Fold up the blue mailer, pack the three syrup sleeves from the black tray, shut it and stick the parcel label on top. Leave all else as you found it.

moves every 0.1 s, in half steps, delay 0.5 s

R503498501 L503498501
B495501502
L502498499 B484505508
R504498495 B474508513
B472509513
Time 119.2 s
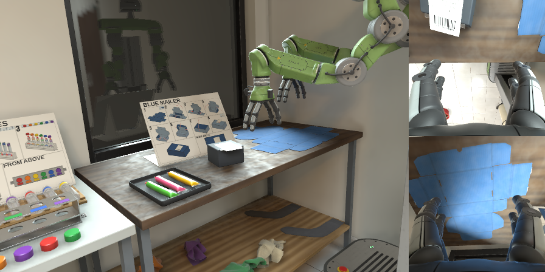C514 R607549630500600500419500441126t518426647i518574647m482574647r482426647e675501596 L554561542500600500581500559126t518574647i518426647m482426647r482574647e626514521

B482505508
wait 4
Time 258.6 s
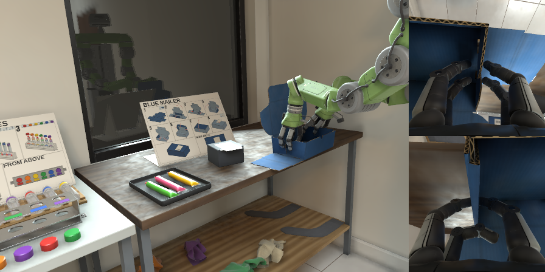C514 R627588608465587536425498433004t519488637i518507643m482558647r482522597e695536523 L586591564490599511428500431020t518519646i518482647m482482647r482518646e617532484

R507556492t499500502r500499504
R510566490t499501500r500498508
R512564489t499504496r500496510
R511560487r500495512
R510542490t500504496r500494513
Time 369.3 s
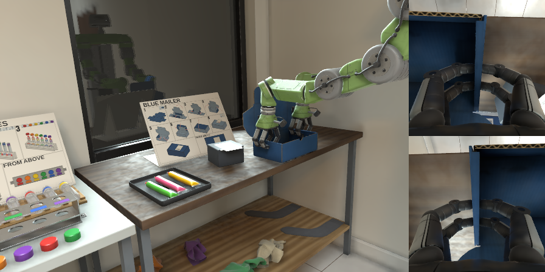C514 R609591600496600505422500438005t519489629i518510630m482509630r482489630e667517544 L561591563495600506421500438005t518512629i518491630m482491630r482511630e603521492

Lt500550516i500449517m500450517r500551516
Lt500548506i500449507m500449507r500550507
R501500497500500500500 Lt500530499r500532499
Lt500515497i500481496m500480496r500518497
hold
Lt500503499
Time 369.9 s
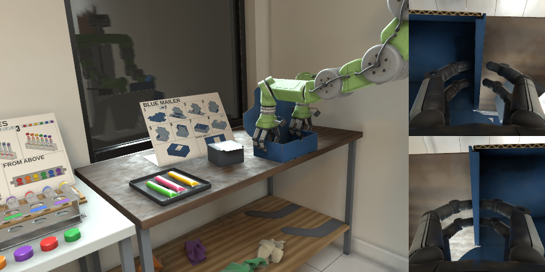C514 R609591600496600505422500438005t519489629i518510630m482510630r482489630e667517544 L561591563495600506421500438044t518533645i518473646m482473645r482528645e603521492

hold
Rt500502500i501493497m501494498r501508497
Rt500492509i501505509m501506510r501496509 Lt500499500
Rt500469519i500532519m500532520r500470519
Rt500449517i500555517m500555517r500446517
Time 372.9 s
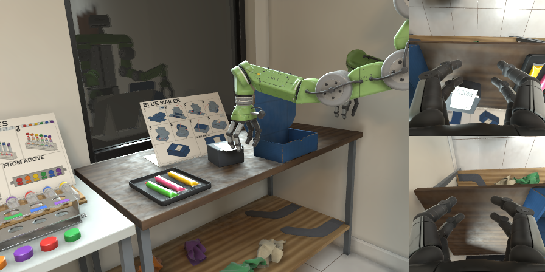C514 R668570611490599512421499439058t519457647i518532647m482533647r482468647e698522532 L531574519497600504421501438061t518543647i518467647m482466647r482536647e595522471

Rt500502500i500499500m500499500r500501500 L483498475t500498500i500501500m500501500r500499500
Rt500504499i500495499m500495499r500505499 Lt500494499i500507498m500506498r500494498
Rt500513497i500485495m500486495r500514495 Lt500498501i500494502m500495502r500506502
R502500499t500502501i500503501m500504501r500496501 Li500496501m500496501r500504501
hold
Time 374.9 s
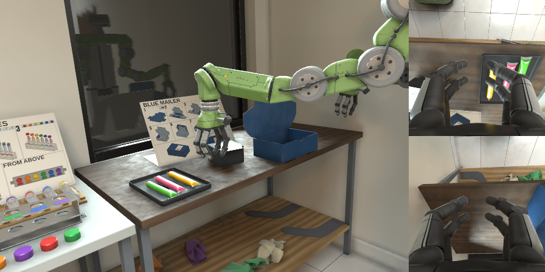C514 R664569617490599513421500439031t519476647i518523646m482524647r482477647e692522536 L500574500499600501422500438035t518525647i518475647m482475646r482525647e572518468

B515509500
hold
hold
hold
hold
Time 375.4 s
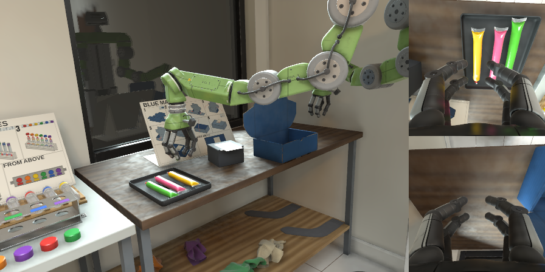C514 R637570628491599513421500438031t519476647i518523646m482524647r482477647e667522546 L474575510500600500422500437035t518526647i518475647m482475646r482525647e547518478

hold
hold
hold
hold
hold
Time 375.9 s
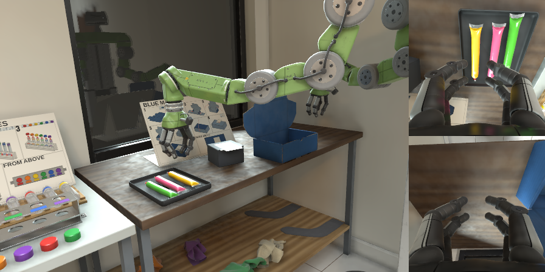C514 R637569628490599513421500438031t519476647i518523646m482524647r482477647e663522547 L473574510499600501422500437035t518526647i518475647m482475646r482525647e543518479

hold
L505530502
L506562506500502500500
L506576506
L504570502
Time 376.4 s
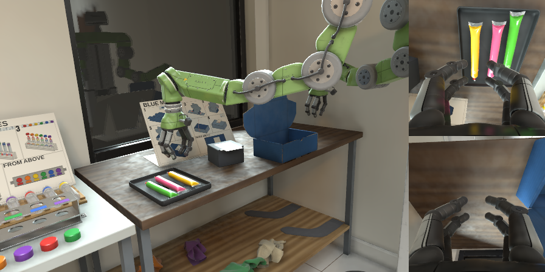C514 R636570628490599513421500438031t519476647i518523646m482524647r482477647e663522547 L472575511500600500422500437035t518526647i518475647m482475646r482525647e543518480

L504568500
L504562500
L502544499
L502528499
L502512499
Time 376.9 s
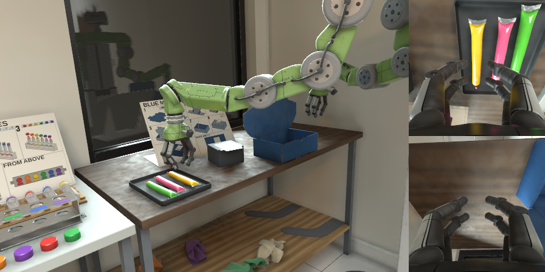C514 R636570628490599513421500438031t519476647i518523646m482524647r482477647e663522547 L473587512500600500422500438035t518526647i518475647m482475646r482525647e543522480

hold
hold
Li500499500
Lt500497500i500502500m500502500r500497500
L503504498t500491500i500508500m500508500r500492500
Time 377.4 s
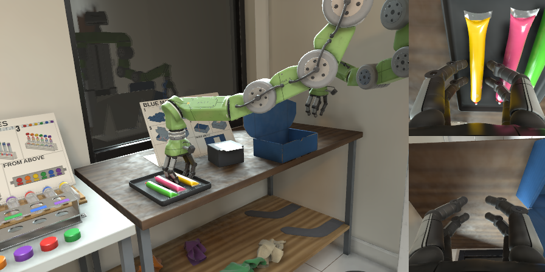C514 R636570628490599513421500438031t519476647i518523646m482524647r482477647e663522547 L473599512500600500422500438034t518525647i518475646m482475646r482525647e543525480

Lt500496500i500502500m500503500r500497500
Lt500495498i500507498m500507498r500493498
Lt500492497i500512496m500512496r500487496
Lt500490497i500514496m500514496r500485496
hold
Lt500494499i500508498m500508498
Lt500495499i500507499m500507498r500493498
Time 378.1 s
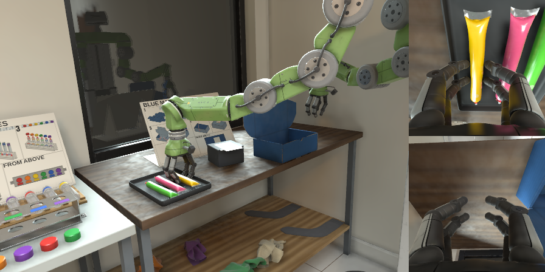C514 R636570628490599513421500438031t519476647i518523646m482524647r482477647e663522547 L473599512499600500422500438026t518520647i518479646m482479647r482521647e543525480

L502498499t500495499m500507498
L502498499t500495499i500507498m500507498r500493498
Lt500495499m500507498r500493498
L502494499t500495499i500507498m500507498r500493498
L502486499m500507498r500492498
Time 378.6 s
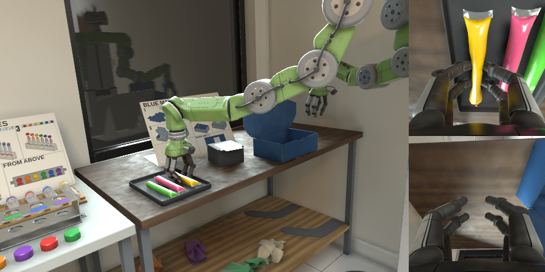C514 R636570628490599513421500438031t519476647i518523646m482524647r482477647e663522547 L473600512500600500422500438007t518513644i518489643m482489644r482510644e543525480

L502472499m500506498r500493498
L502454499t500497499i500503499m500504499r500496499
L502436499t500499500i500501500m500502500r500498500
L502422499i500500501m500501500r500499500
L502420499t500500501i500500501m500501500r500501500
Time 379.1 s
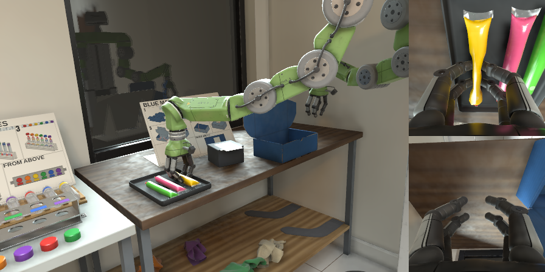C514 R636570628490599513421500438031t519476647i518523646m482524647r482477647e663522547 L473599512500600500422500438002t518510645i518492644m482491644r482509644e543525480

L502440499m500501500
L502468499i500501500m500501500
L502488499r500498500
Lm500501500r500498500
hold
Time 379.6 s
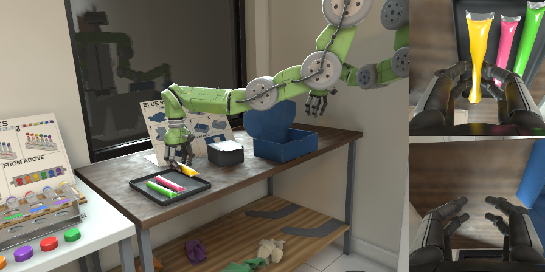C514 R636570628490599513421500438031t519476647i518523646m482524647r482477647e663522547 L473587512499600501422500438005t518511646i518490645m482490645r482509646e544523480

Li500501499
hold
hold
hold
L535492513500474500500t500499500
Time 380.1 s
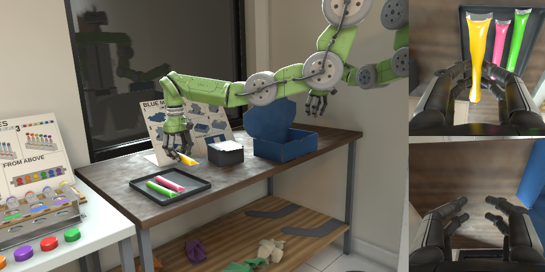C514 R636570628490599513421500438031t519476647i518523646m482524647r482477647e663522547 L473578512500600500422500438007t518512647i518488647m482488646r482512647e544520480

L567486524498448501500
L582484532498436501500
L583484533498434501500
L583484533497434499500
L581486533499434498500
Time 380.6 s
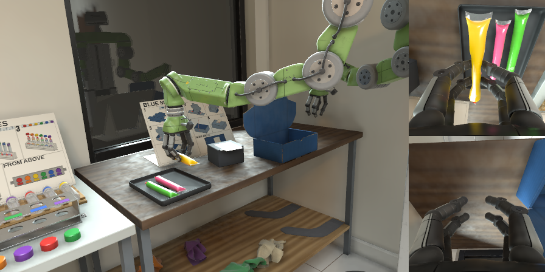C514 R636570628490599513421500438031t519476647i518523646m482524647r482477647e663522547 L473578512500600500422500438008t518512647i518488647m482487647r482512647e544520480

L578486532499434498500
L580486531499432498500
L581484533499434498500e538492499
L582484532499434498500
L580484533497434499500
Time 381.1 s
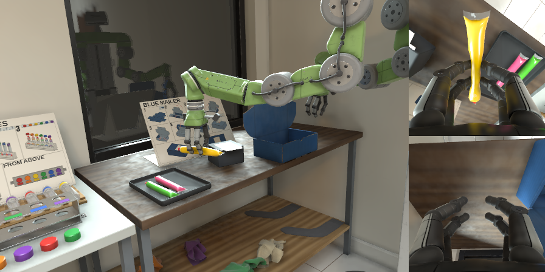C514 R636570628490599513421500438031t519476647i518523646m482524647r482477647e663522547 L492575520499600499464498407009t518512647i518488647m482487647r482512647e558521480

L580486531497434499500
Re499498503 L580486531499434498500e530498499
L581486533499434498500e528506500
L586486539500442500500e527506503
L594488548503452501500
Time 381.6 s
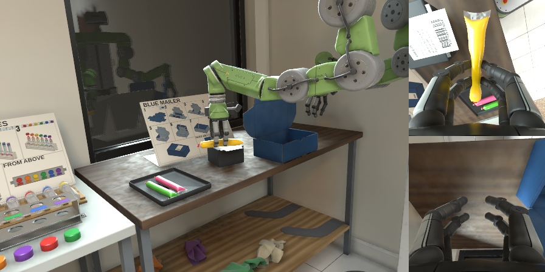C514 R636570628490599513421500438031t519476647i518523646m482524647r482477647e663522547 L513572528500600497522497403009t518512647i518487647m482487647r482512647e570519479

L599494561503480501500
L599498573505510502500
L598502580506526503500
L597506578509530504500
L595508575513526506500
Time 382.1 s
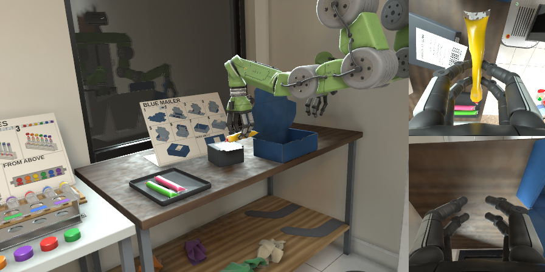C514 R636570628490599513421500438031t519476647i518523646m482524647r482477647e663522547 L534568538502600496572496430009t518512647i518487647m482487647r482512647e578517478

L592510572516520512500
L585514569521512516500
L576522565527504519500
L563538559531500522500
L547554551533500522500
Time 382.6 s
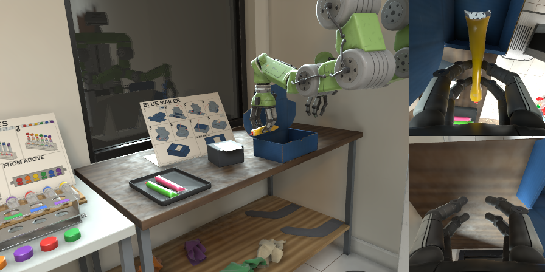C514 R636570628490599513421500438031t519476647i518523646m482524647r482477647e663522547 L559568557498600500569502427009t518512647i518487647m482487647r482512647e585517484

L525570541533502522500
L508578530531502522500
L497570520526502517500
L492556514519502512500
L486548512515500510500
